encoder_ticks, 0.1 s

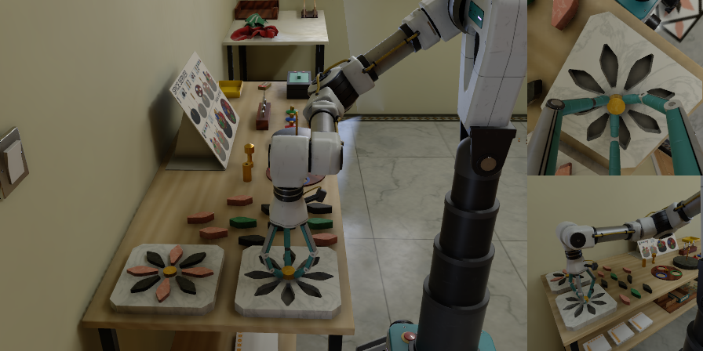R joints 55 -5 -89 88 54 -97 -6, 420 198 37, 1 -8 -100, -14 99 -8, 24, tips 0 -17 199, 16 10 199, -17 9 199. Torso joints 438. Camera 342 1148 784, 12 -87 -47, -99 -12 -2
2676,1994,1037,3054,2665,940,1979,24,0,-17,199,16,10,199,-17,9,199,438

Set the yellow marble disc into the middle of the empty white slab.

2663,2030,1051,3089,2657,977,1969,9,0,-2,195,-4,-2,191,4,-3,190,438
